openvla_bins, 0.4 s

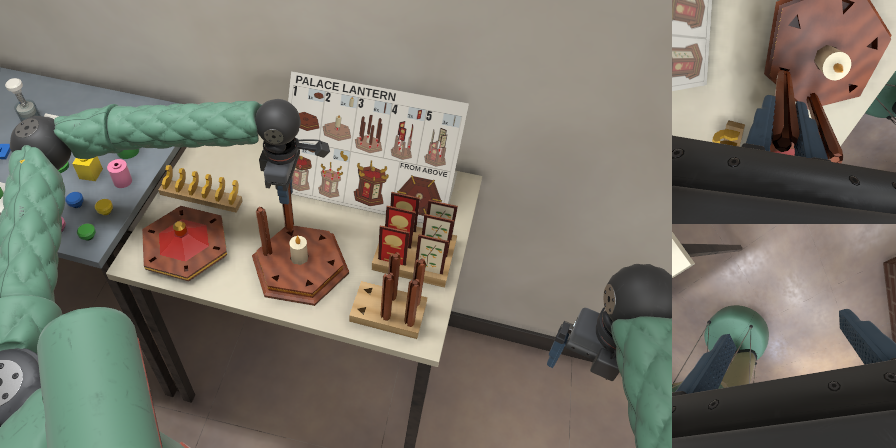R 379 224 964, 2 63 78, 87 38 -33, 110. L -109 -66 1431, 2 63 78, -20 76 -61, 20. Base. Camera 1236, -2 -63 -78

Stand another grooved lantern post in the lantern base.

128 128 128 128 128 128 255 127 130 131 127 130 129 0 128 128 128
